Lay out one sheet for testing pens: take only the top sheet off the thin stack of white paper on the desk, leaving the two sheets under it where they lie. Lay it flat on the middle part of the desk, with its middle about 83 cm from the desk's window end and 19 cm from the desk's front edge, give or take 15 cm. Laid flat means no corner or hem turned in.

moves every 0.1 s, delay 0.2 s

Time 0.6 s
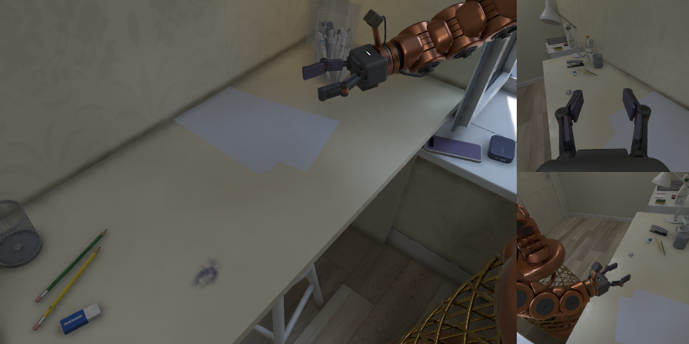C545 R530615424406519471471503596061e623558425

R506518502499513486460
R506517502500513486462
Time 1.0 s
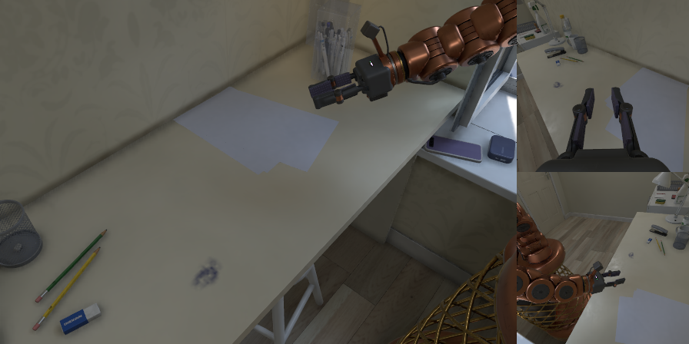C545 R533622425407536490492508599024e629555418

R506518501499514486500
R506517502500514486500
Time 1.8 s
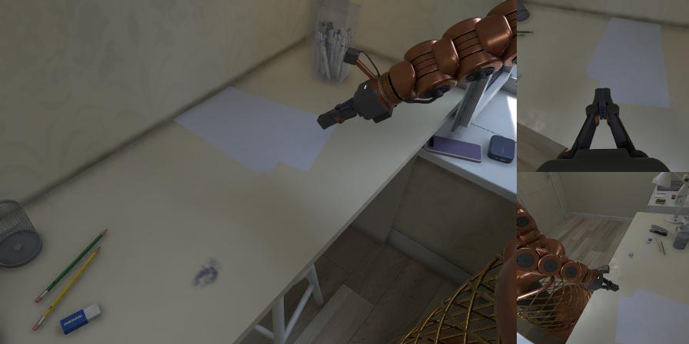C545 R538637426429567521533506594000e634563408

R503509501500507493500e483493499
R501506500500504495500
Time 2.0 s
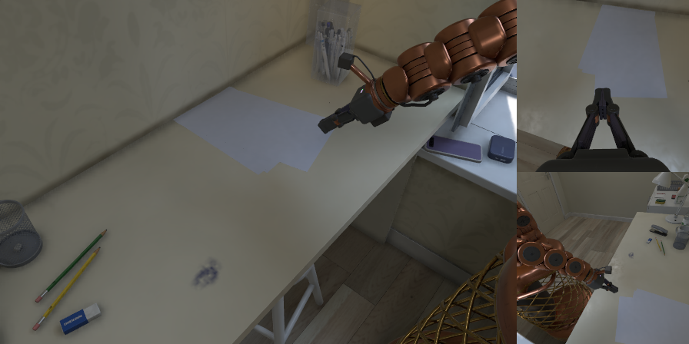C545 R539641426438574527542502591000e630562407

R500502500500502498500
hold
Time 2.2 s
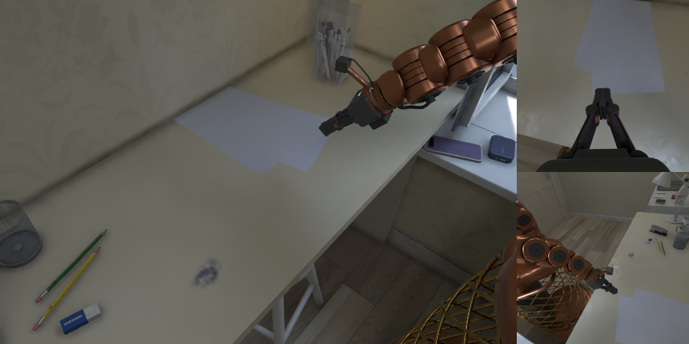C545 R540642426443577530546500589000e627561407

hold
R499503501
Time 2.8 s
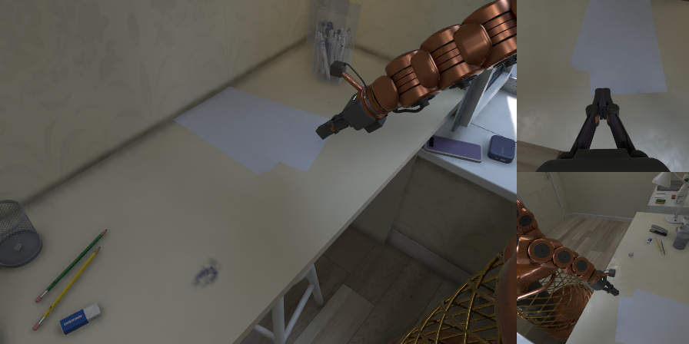C545 R538647428444577530547500588000e623562408

R481533509
R486524505
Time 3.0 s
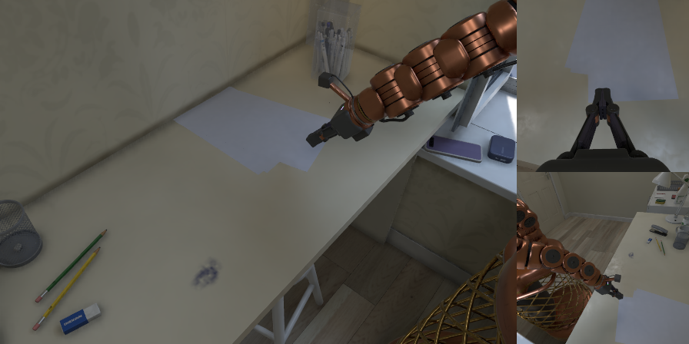C545 R533655430444577530547500588000e617566410

R493512503
hold
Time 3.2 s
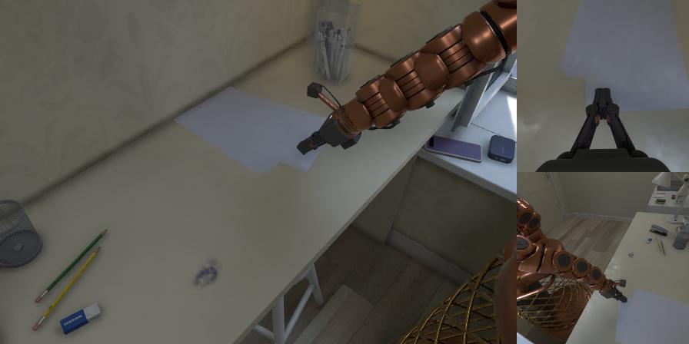C545 R530660432444578529547501588000e609570413

Re494495501
R500500499
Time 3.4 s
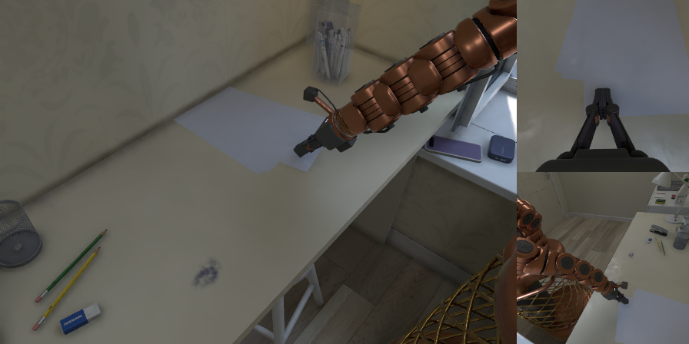C545 R528664433444578530547500588000e607573413

hold
hold
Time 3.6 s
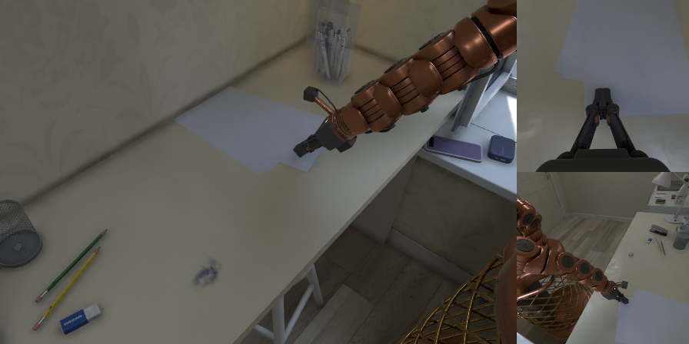C545 R528663432444577530547500588000e607573413

hold
R499502499
R499504499
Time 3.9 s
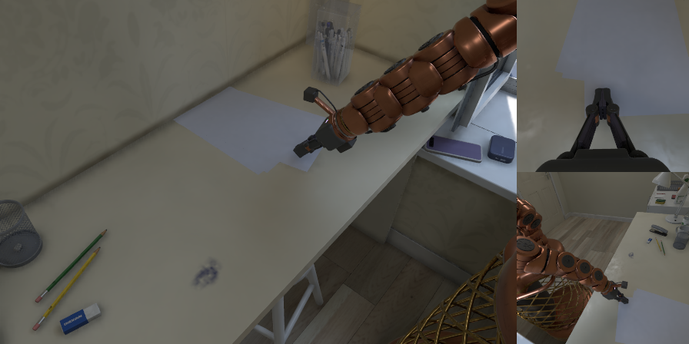C545 R528663432444577530547500588000e606572413

R499506499e495502501
R500506499
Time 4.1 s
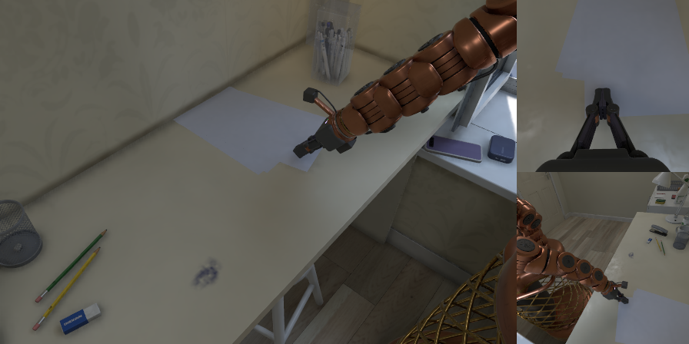C545 R528664432444577530547500588000e606572413

R500507499
R500506500
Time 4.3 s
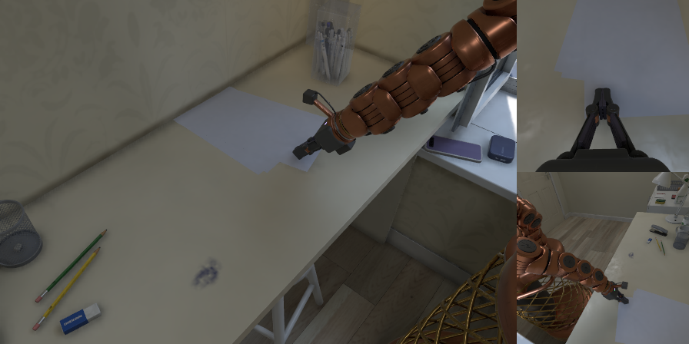C545 R528665432444577530547500588000e605573414

R499500500
hold
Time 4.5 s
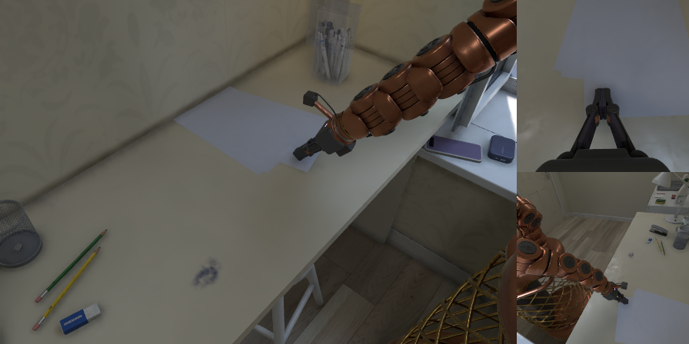C545 R528666432444577530547500588000e606574414

hold
R500500500
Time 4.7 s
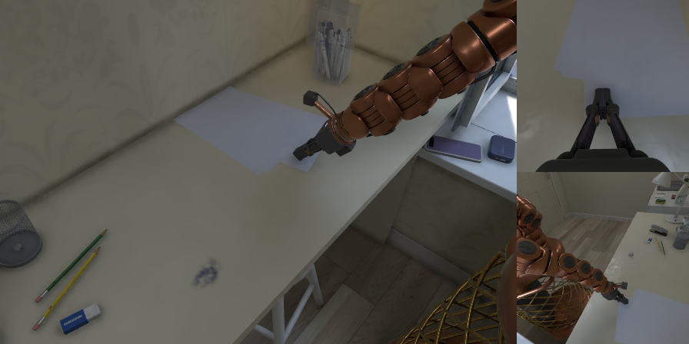C545 R528665432444577530547500588000e606574414

hold
hold
R500501500
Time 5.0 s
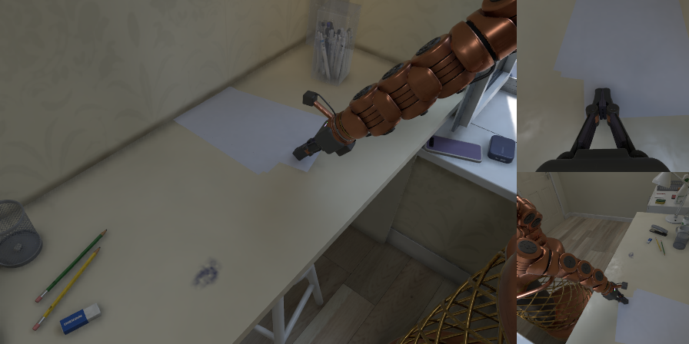C545 R528666432444577530547500588000e605574414

R499502499
R498502496500500499500
R496502491
R494502487
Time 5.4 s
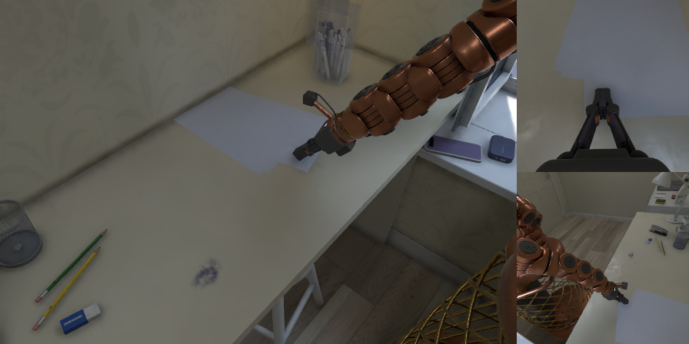C545 R528666432444577530547500588000e605574414

R494502486500501500500
R495502488
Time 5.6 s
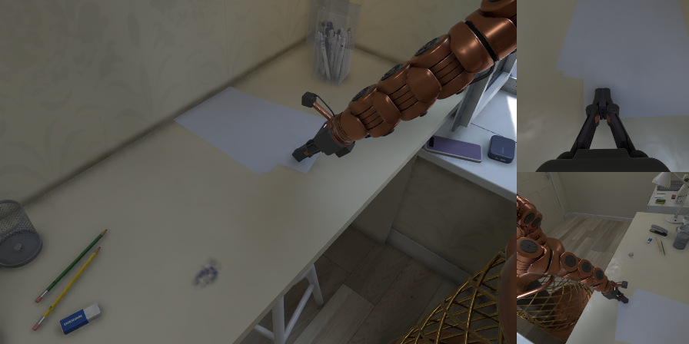C545 R527666430444578530547500588000e604574413

R496502491
R498502495499501499500
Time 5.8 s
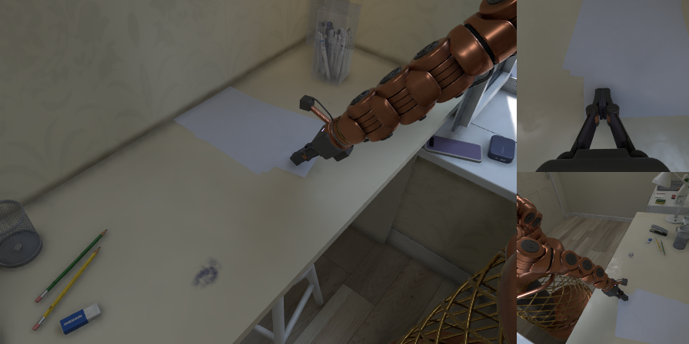C545 R526666427444577530548500588000e604575412

R499502498
hold
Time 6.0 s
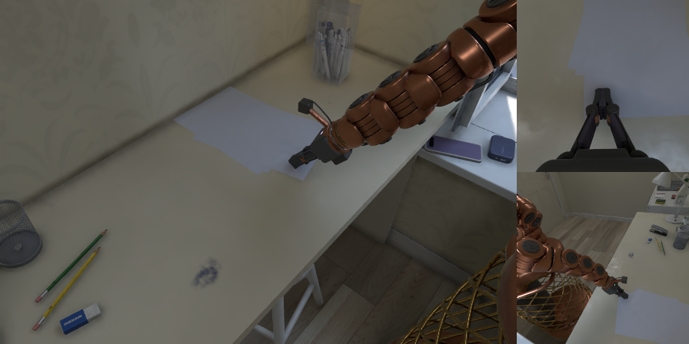C545 R525666425444577530548500588000e604575411

hold
R497502492
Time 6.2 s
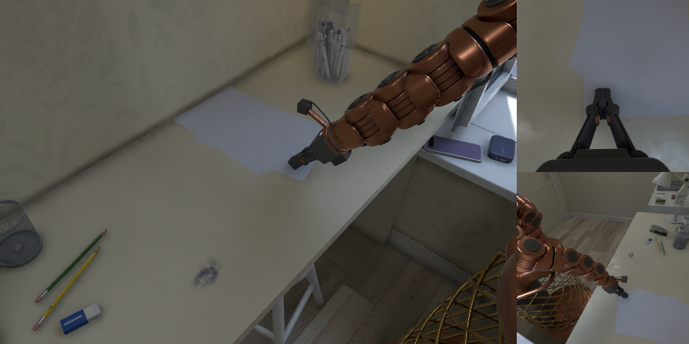C545 R525666425445578530549500587000e603575411

R493502482500501500500
R488502471500502499500
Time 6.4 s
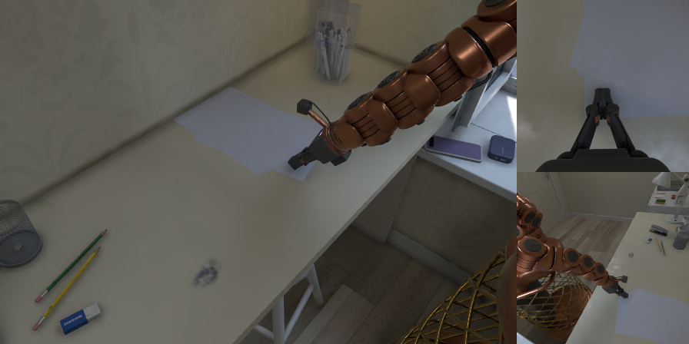C545 R525666425445578530549500587000e603575411

R485502462499503499500
R483502458500503499500
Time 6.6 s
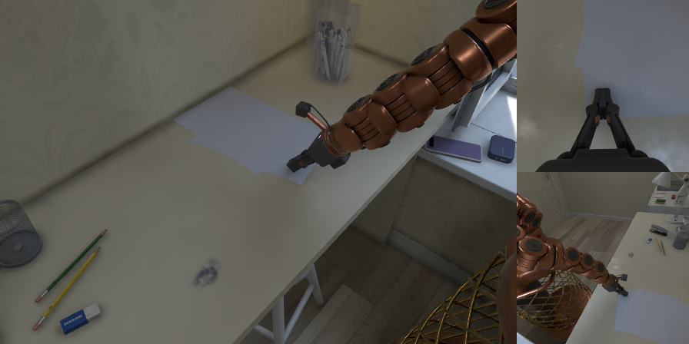C545 R523666421445578531549500587000e602576410

R482502455500503499500
R480502452499503500500
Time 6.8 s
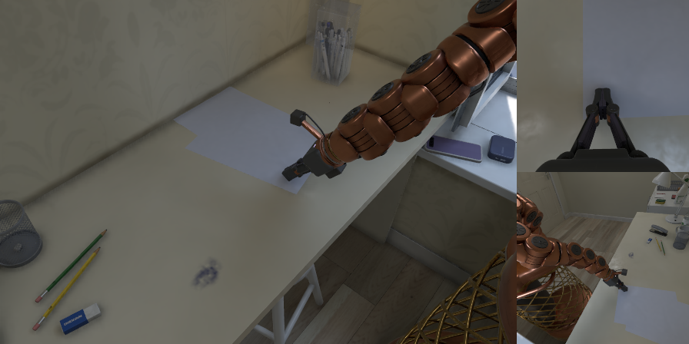C545 R520666413446578532551500586000e597576407

R481502453499504500500
R482502453500504499500
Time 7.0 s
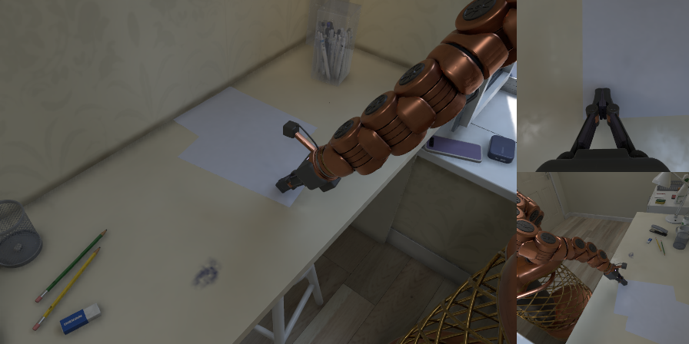C545 R517666406447578533552500585000e591577403

R481502453500503499500
R481502453500503500500
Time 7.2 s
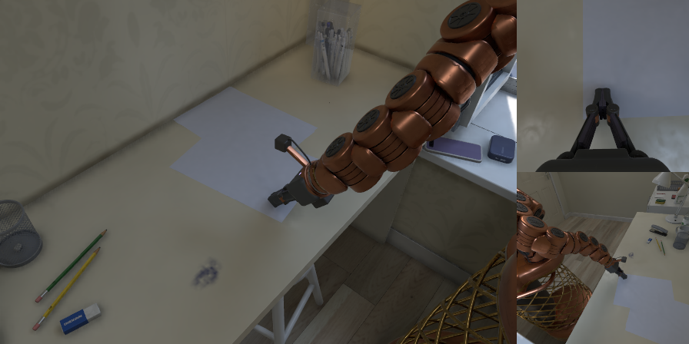C545 R512666394448578534555501584000e583577398

R481502452500504500500
R482502452500504500500
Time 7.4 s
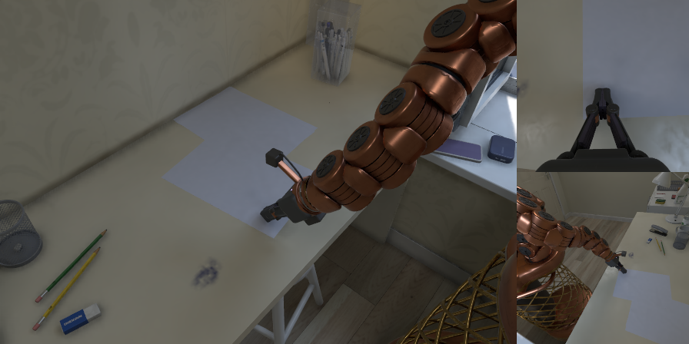C545 R508666384449579535557500582000e575576391

R482502454500504500500
R484502458500503500500
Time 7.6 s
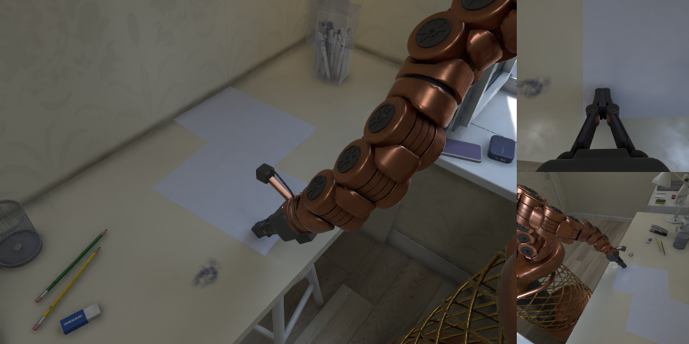C545 R504666374450578536559500581000e566576383

R485502462500502500500
R489502472499502500500
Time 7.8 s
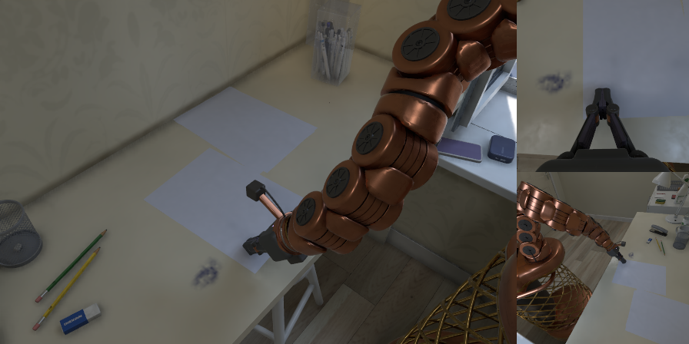C545 R500666365451578538561500579000e559574374

R492500481500502500500
R496493490
